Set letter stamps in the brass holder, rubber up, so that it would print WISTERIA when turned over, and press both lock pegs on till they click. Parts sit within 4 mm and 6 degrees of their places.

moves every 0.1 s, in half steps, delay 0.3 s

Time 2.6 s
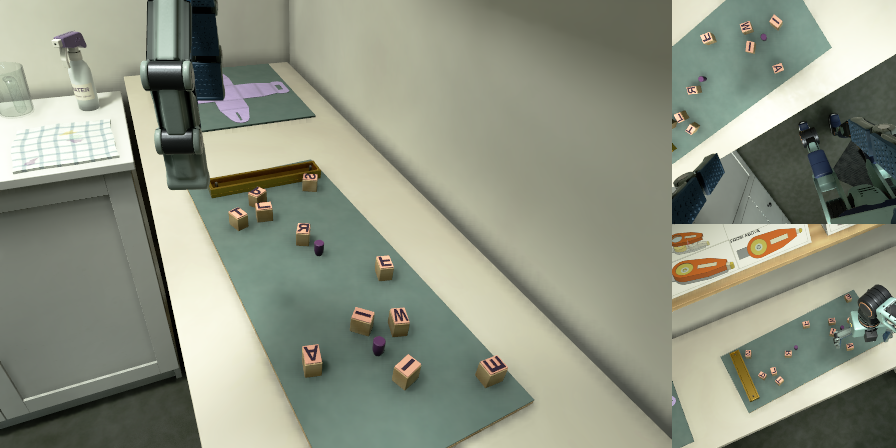C537 R475543336500600500513500401138e409453280

hold
B501502500
B502506500
B503511500
B505517500
B507523500
B509527500
B510531500
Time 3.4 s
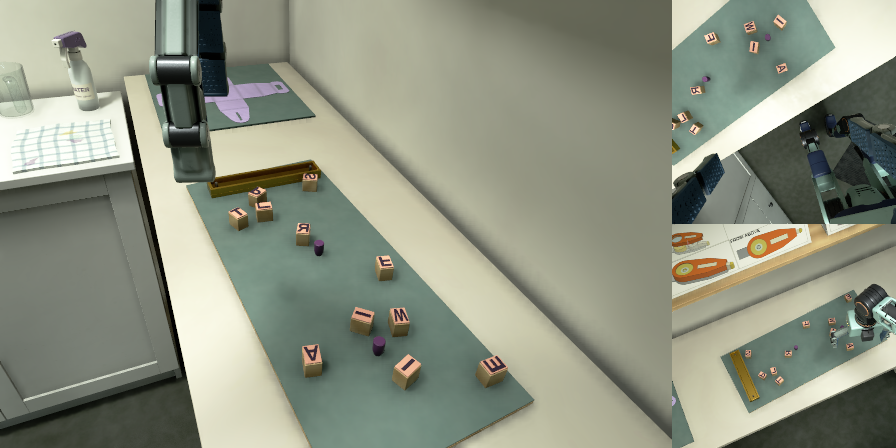C537 R476543340500600501513501401138e410453285

B511533499
B511534499
B511535500
B512536500
B511535500
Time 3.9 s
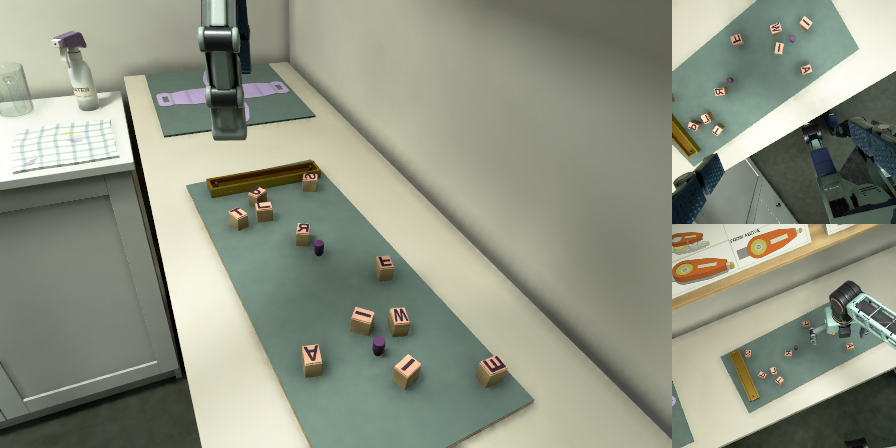C537 R479543357500600500513500401138e413453302

B510532500
B509529500
B509526500
B507521500
B505515500
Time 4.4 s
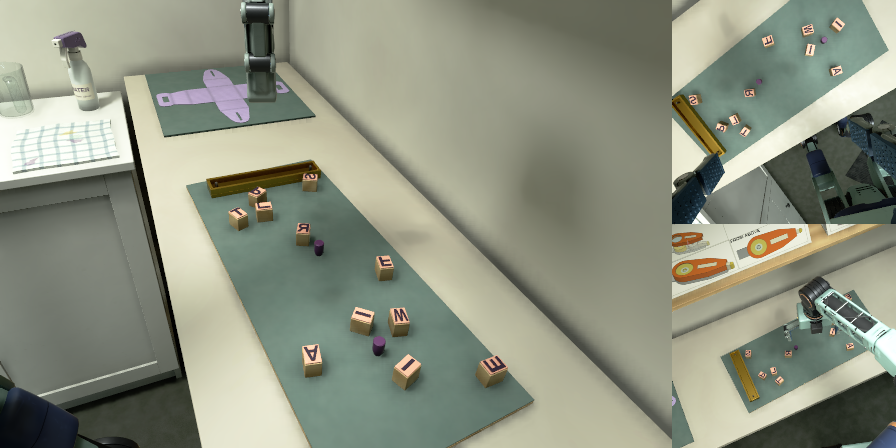C537 R483543375500600500513500401138e416453317

B503509500
B501504500
hold
hold
hold
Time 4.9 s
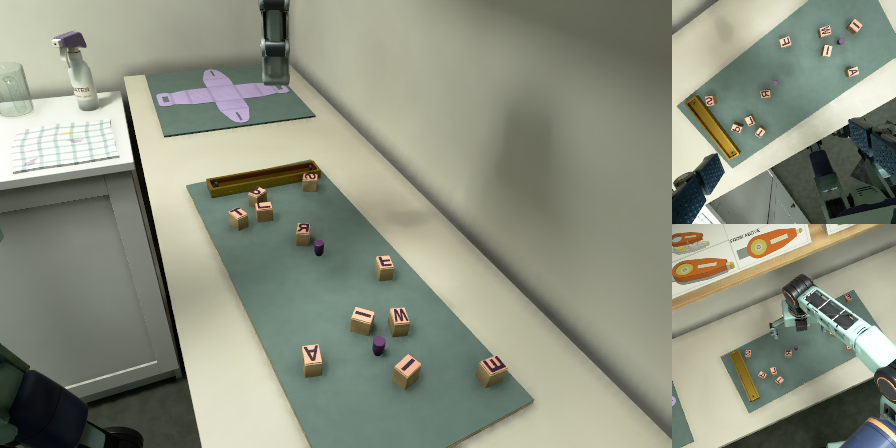C537 R485543384500600500513500401138e419453328

hold
R503504497500494500460
R507508495500484500460
R518522486500462500460
R527534478500440500460
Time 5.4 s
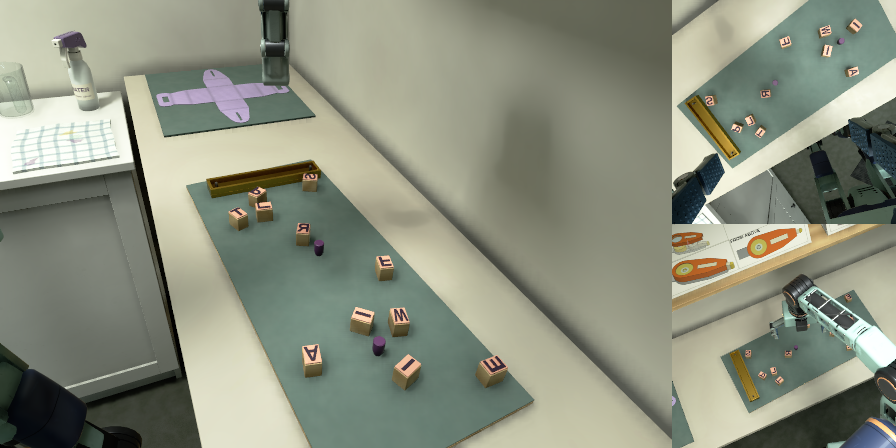C537 R485543383500600500514500401137e419453328

R536548471500420500460
R541556469500410500460
R542562465500404500460
R543562463500404500467
R543558466500404500500
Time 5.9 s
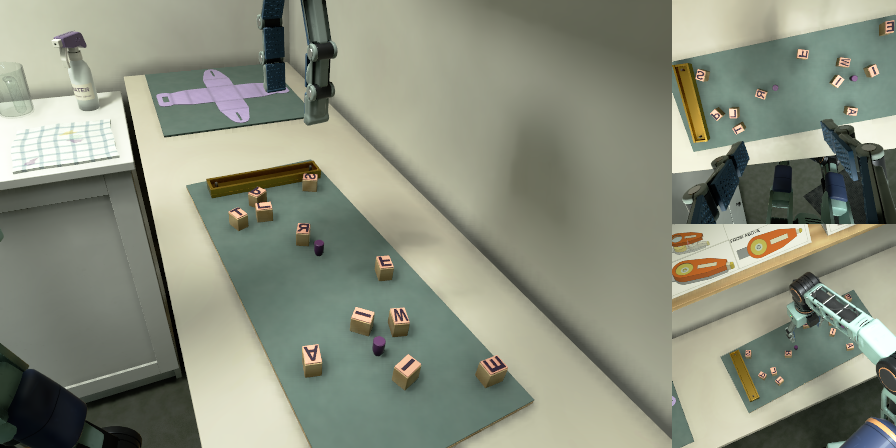C537 R492553378500600500567500426074e426456326

R542560468500404500500e556532467
R543560466500404500500
R543558466501406499500
R543560466501402499500
R542562465500402500500
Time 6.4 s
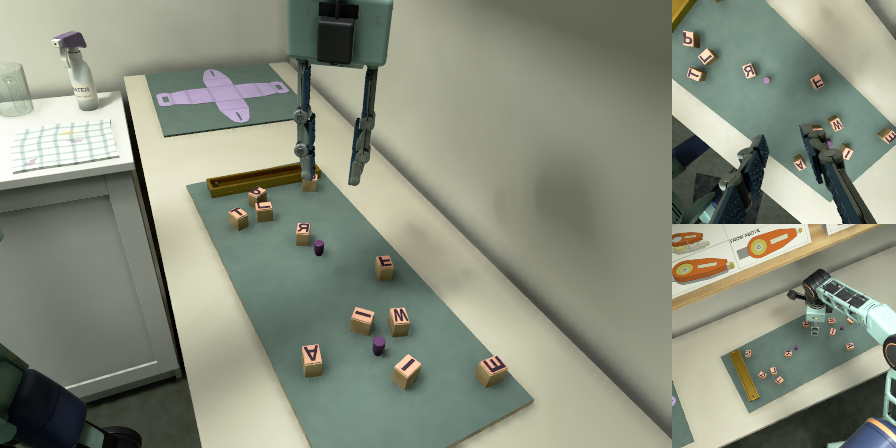C537 R504570368499600500600501507041e442464318

R543562466500402500500
R542560468501406499500
R542560465501404499500
R540558466501406499500
R538550469501414499500
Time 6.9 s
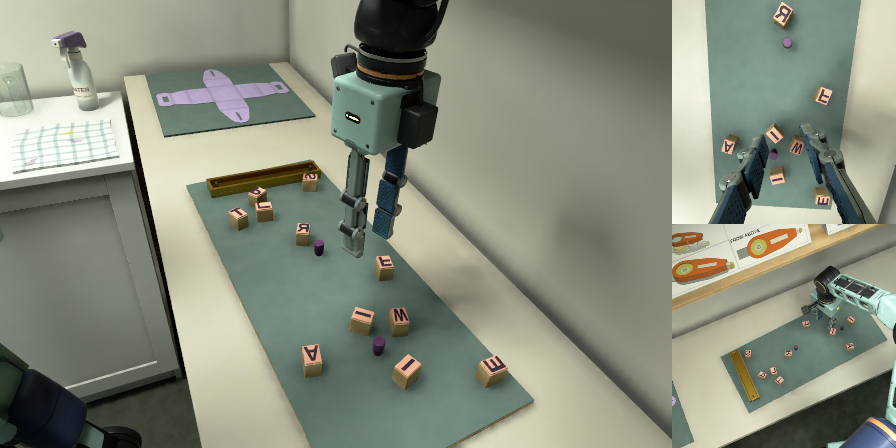C537 R516587359499600500555501583041e456477308

R531540474501430499500e528548469
R520526483500454497500e517534478
R511512491499476499500e508516491
R504504498500490500500
hold
